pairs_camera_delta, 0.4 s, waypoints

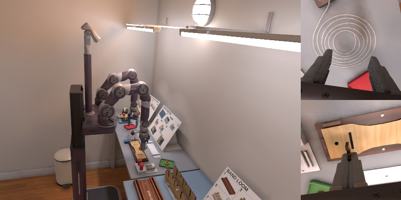R -58 381 1675, -7 94 33, -30 -33 90, 5. L -167 243 2003, -7 94 32, -95 -17 27, 68. Base. Camera 992, 7 -94 -32

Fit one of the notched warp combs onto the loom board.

R: position x=-49 y=-36 z=+106 rotation rx=+0.1 ry=-0.1 rz=+0.1 grip=-5 | L: position x=-1 y=+0 z=+0
